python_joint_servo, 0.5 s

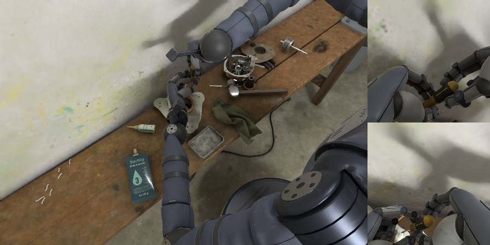R joints 95 7 -104 94 57 -94 118, 554 16 193, 7 -1 -100, 88 -48 6, 33, tips 15 23 124, 24 71 125, 6 71 125, -10 40 66, -22 39 60. L joints 22 32 -45 94 141 -8 -19, 561 20 149, 11 -99 -7, -99 -11 -7, 14, tips 15 -32 125, 24 -60 125, 7 -61 125, -11 -42 56, -22 -42 51. Torso joints 629. Base. Camera 137 405 783, 41 -33 -85, -66 -75 -3
right.servo_j([1.653, 0.120, -1.814, 1.633, 0.990, -1.633, 2.059])
right.gripper.move(0.033)
right.move_thumb(0.015, 0.023, 0.124)
right.move_index(0.024, 0.071, 0.125)
right.move_middle(0.006, 0.071, 0.125)
right.move_ring(-0.010, 0.040, 0.066)
right.move_little(-0.022, 0.039, 0.060)
left.servo_j([0.378, 0.562, -0.787, 1.634, 2.453, -0.133, -0.325])
left.gripper.move(0.014)
left.move_thumb(0.015, -0.032, 0.125)
left.move_index(0.024, -0.060, 0.125)
left.move_middle(0.007, -0.061, 0.125)
left.move_ring(-0.011, -0.042, 0.056)
left.move_little(-0.022, -0.042, 0.051)
torso.move(0.629)
base.move(0.000, 0.000, 0.000)

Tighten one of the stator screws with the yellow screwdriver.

right.servo_j([1.708, 0.419, -1.879, 1.809, 0.969, -0.909, 1.108])
right.gripper.move(0.032)
right.move_thumb(0.015, 0.024, 0.124)
right.move_middle(0.006, 0.070, 0.125)
right.move_little(-0.021, 0.039, 0.059)
left.servo_j([0.381, 0.565, -0.789, 1.636, 2.455, -0.131, -0.322])
left.gripper.move(0.000)
left.move_thumb(0.016, -0.043, 0.122)
left.move_index(0.023, -0.055, 0.124)
left.move_middle(0.006, -0.056, 0.123)
left.move_ring(-0.011, -0.043, 0.055)
left.move_little(-0.021, -0.041, 0.052)
torso.move(0.628)
